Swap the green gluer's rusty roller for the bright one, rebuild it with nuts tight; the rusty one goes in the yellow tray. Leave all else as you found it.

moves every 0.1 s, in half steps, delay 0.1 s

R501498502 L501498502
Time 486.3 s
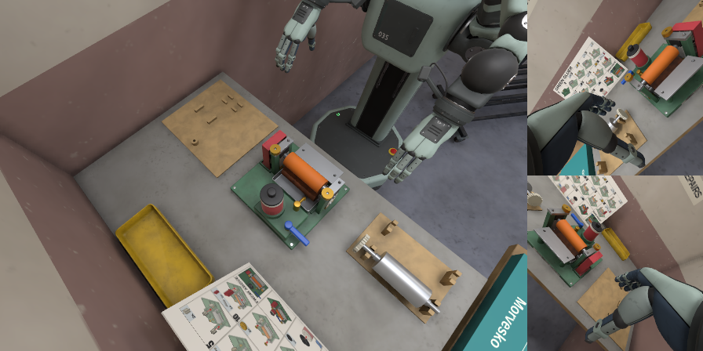C564 R515618388500600500429500429081t513490603i518589604m503590605r489590602e521563470 L565627318500600500571500571080t513510603i518411604m503411605r489410602e607556396

R501494502 L501494502
R501482502e499484498 L501482502e498484497
R503468500e498466497 L503466500e498466497
R504454502e499456498 L503454500e499456498
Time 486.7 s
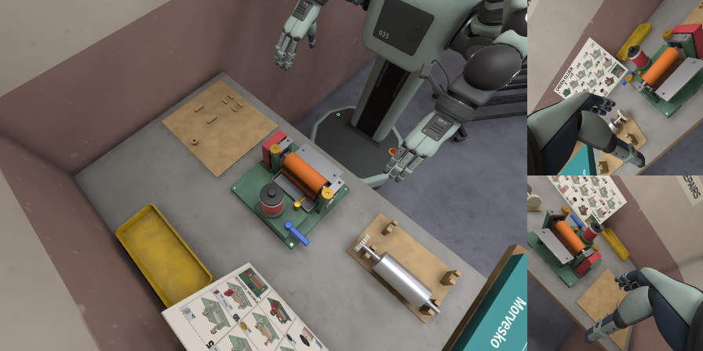C564 R515615388500600500429500430081t513490603i518589604m503590605r489590602e521562470 L565624318500600500571500571080t513510603i518411604m503411605r489410602e608555396

R502446503e503456500 L504448502e502456499
R501448502e503456500 L501448502e502458499
R501454502e500458497 L501454502e500460497
R503458500e500460497 L501458502e498460497
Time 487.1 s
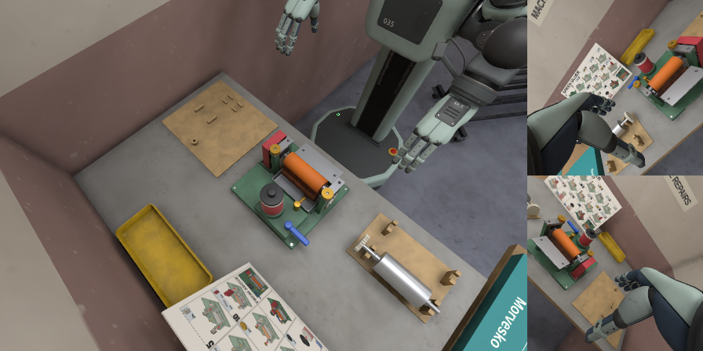C564 R515605389500600500429500429081t513490603i518589604m503590605r489590602e521552470 L565614318500600500571500571080t513510603i518411604m503411605r489410602e608545396

R503460500e498460497 L503460500e498460497
R501460502e498460497 L503460500e498460497
R501464502e496462498 L501464502e496460495
R501476502e495468496 L501476502e494466495
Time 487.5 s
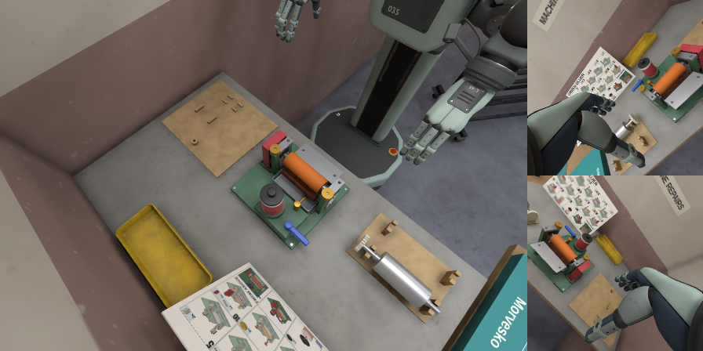C564 R515596389500600500429500429081t513490603i518589604m503590605r489590602e521543470 L566605318500600500570500571080t513510603i518411604m503411605r489410602e608536396

hold
hold
L501498502
hold
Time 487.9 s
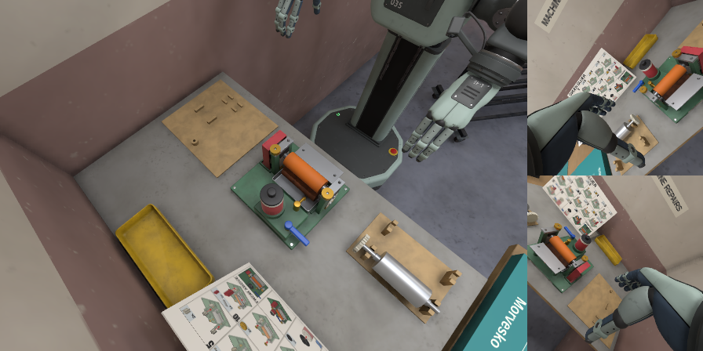C564 R515594388500600500429500429081t513490603i518589604m503590605r489590602e520539470 L565603318500600500570500571080t513510603i518411604m503411605r489410602e607532396

hold
hold
Lr500504501
Li501500500m501500500r500524499
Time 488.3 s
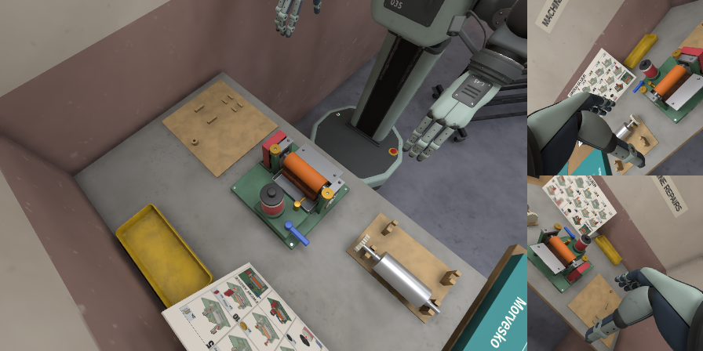C564 R515594389500600500429500429081t513490603i518589604m503590605r489590602e521539470 L566603318500600500571500571080t513510603i518411604m503411605r489410602e607532396

Li502500500r501551481
Lm502500500r502550460
Lr503529456
hold
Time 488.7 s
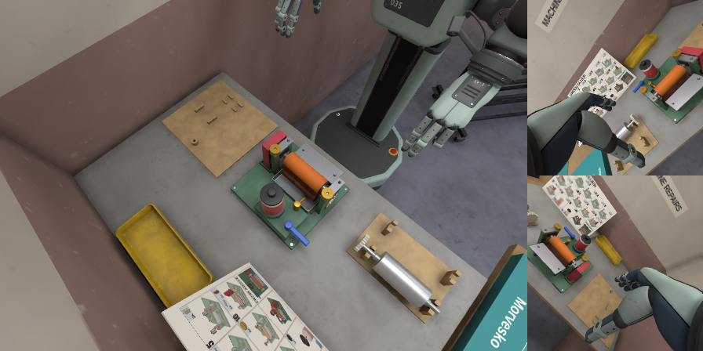C564 R515594388500600500429500429081t513490603i518589604m503590605r489590602e521539470 L565603318500600500571500571080t513510603i520411604m505411605r491465575e607532396

Lr500499490
Lr500500497
hold
Rr500496501
Ri501500500m501500500r500476499
Ri502500500r501449481
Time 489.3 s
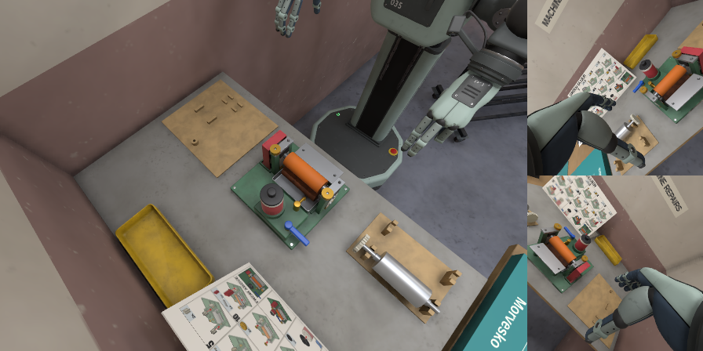C564 R515594389500600500429500429081t513490603i518589604m503590605r489589602e521539470 L565603318500600500571500571080t513511603i520411604m505411605r492467556e607532396

Rm502500500r502451459
Rr504472459
Rr502493472
hold
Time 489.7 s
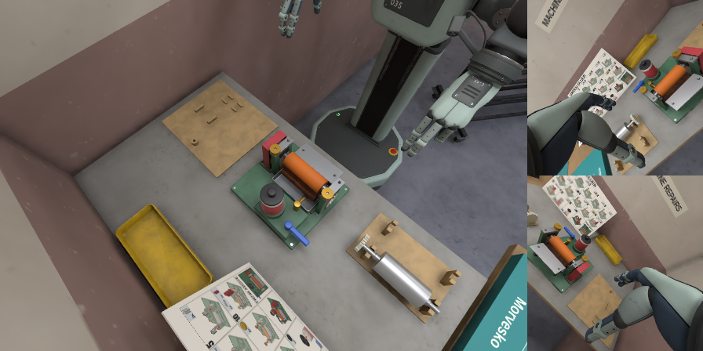C564 R515594389500600500429500429081t513490603i520589604m505590605r492534567e521539470 L565603318500600500571500571080t513511603i520411604m505411605r492467556e607532396

Rr500500495
R501502502t500501500i500499500m500499500 L500502503500504500500t500497501i500505501m500503500
R499510498 L492508509500514500500t500494501i500509501m500506500
R495522496 L482516516500528500500t500491501i500511501m500509500
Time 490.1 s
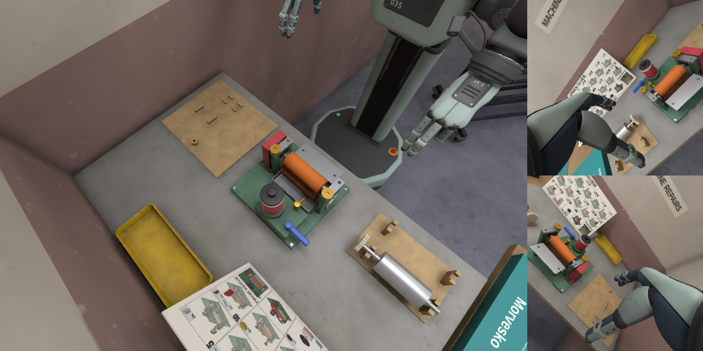C564 R515594389500600500429500429081t513490603i520589604m505589605r492534556e520539470 L565603318500600500571500570080t513510603i520412605m505411605r492467556e607532396

R490534493m500499500 L469528523500544500500t500490500i500511500m500510500
R487546490 L460536527500556500500t500490500i500510500m500511500
R483556487 L455540530501564502500t500489500i500511500m500511500
R480564487 L453542534501568502500t500489500i500510500m500511500
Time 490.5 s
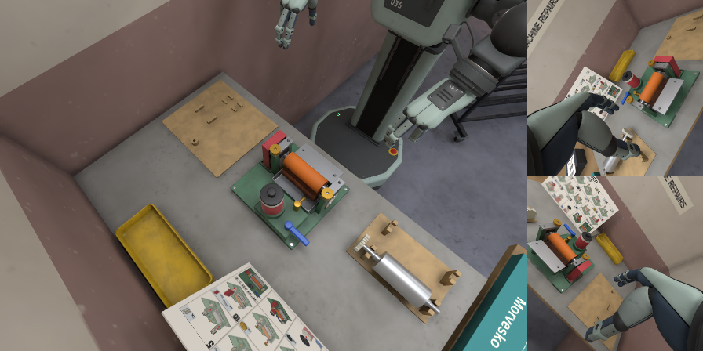C564 R512603386500600500429500429081t513490603i520588604m505588605r492534555e516542466 L557610323501600500592499540058t513497604i520428605m505425605r492467556e607533385

R479568485 L453542534498568501500t500490500i500504500m500507500
R479570485 L453540534498568501500t500496500i500503500m500505500
R480568487e473536470 L453540534501568502500t500497500m500504500
R482562489e475536473 L453542534501566502500t500494499i500505499m500504499r500500499
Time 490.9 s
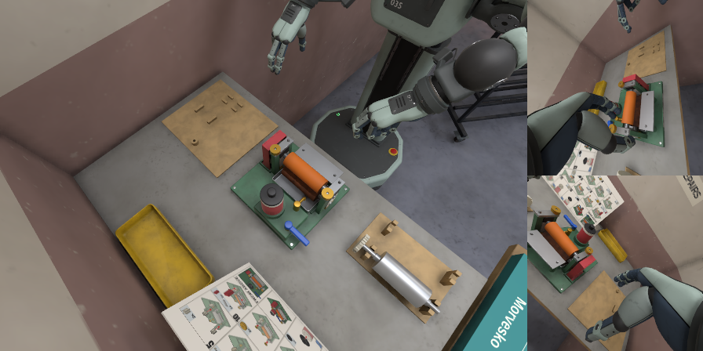C564 R507618383500600501429501429081t513490603i520588604m505588605r492534555e511549461 L547620330500600500599500489040t513487605i520435606m505434605r492467556e602541372

R484550489e481530477 L457540532500562500500t500501500i500501500m500501500r500499500
R490538493 L465532526500552500500t500499500i500501500m500501500
R495526496 L477522519500538500500i500498500
R497516500 L488512514501522502500
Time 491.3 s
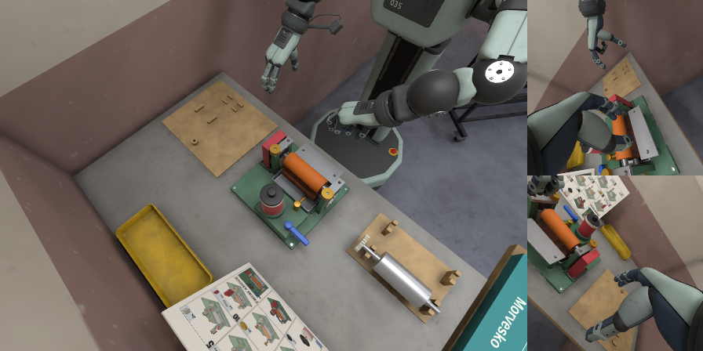C564 R504628380501600500429501429081t513490603i520588604m505588605r492534555e508553458 L538627335500600500587500451036t513486604i520437605m505436605r492466556e598549364

L496504508501510502500r500501500
R501500502
Lm500499500
hold
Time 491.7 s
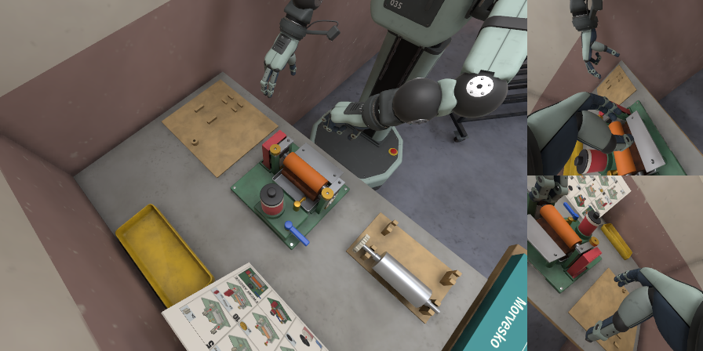C564 R503630380500600500429500429081t513490603i520588604m505588605r492534555e508554457 L536629337500600500581500442036t513485604i520436605m505437605r492466556e596552361

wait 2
R504498502 L504498502
R504496502
L502496503
hold
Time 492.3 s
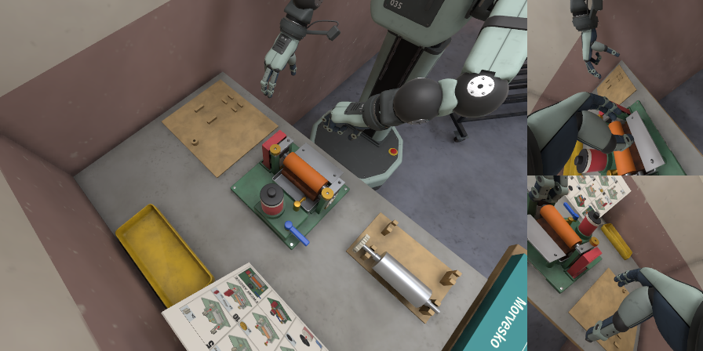C564 R504630380501600500429501429081t513490603i520588604m505588605r492534555e508554457 L536629337500600501582500442036t513485604i520436605m505436605r492467556e596552361

hold
hold
B501501500
B507506499
L503500500 B518516497
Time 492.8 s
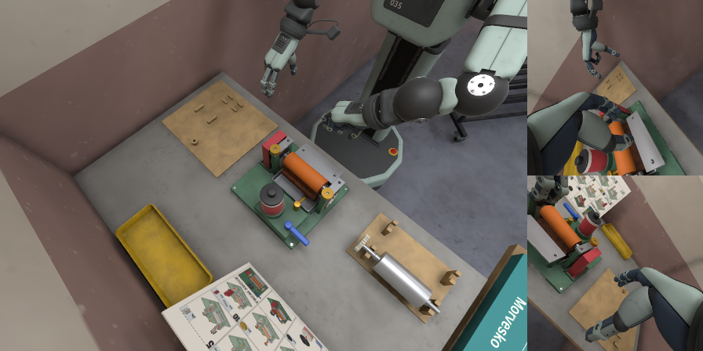C564 R503630380500600500429500429081t513490603i520588604m505588605r492534555e508554455 L536629337500600500582500442036t513485604i520436605m505436605r492467556e596552360

L501502494500500500500 B530526495
L502506486 B538533494
R503502490 B542536494
B540535494
